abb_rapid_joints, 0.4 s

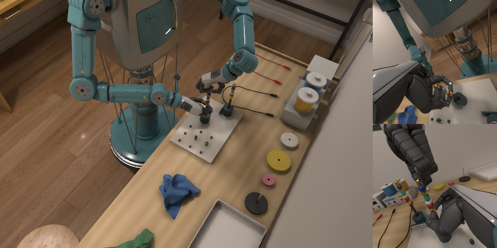R joints 10 28 -44 103 4 -23 93, 441 -27 107, 19 84 -50, 98 -22 0, 0, tips 18 35 106, 19 55 108, 6 45 63. L joints 80 0 -88 51 115 -84 -95, 440 -36 190, 1 1 -100, 79 61 1, 8, tips 18 -30 106, 18 -64 108, 7 -43 74. Torso joints 401. Base. Camera 891 -759 1133, -36 47 -81, 75 66 5
T_ROB_R: MoveAbsJ [10.4,27.8,-44.2,102.6,4.4,-22.8,92.7], vmax, fine, tool0;
T_ROB_R: g_MoveTo 0.3;
T_ROB_R: Set_thumb [17.8,34.8,106.3];
T_ROB_R: Set_index [19.3,54.8,108.1];
T_ROB_R: Set_middle [6.0,45.3,63.2];
T_ROB_L: MoveAbsJ [79.6,0.0,-88.4,50.5,114.7,-84.5,-95.3], vmax, fine, tool0;
T_ROB_L: g_MoveTo 8.1;
T_ROB_L: Set_thumb [17.8,-30.2,106.2];
T_ROB_L: Set_index [18.0,-63.6,108.0];
T_ROB_L: Set_middle [6.5,-43.1,74.4];
Set_torso [401.4];
Set_base [0.0,0.0,0.0];

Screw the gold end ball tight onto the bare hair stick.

T_ROB_R: MoveAbsJ [10.4,27.9,-44.2,102.9,4.4,-23.0,92.7], vmax, fine, tool0;
T_ROB_R: g_MoveTo 0.5;
T_ROB_R: Set_thumb [20.3,49.8,99.2];
T_ROB_R: Set_index [21.4,41.0,98.9];
T_ROB_R: Set_middle [6.0,45.3,63.3];
T_ROB_L: MoveAbsJ [81.6,18.4,-94.6,84.3,99.9,-49.0,-36.3], vmax, fine, tool0;
T_ROB_L: g_MoveTo 8.3;
T_ROB_L: Set_thumb [17.8,-30.0,106.2];
T_ROB_L: Set_index [17.9,-63.6,108.0];
T_ROB_L: Set_middle [6.5,-43.1,74.6];
Set_torso [400.2];
Set_base [0.0,0.1,0.0];
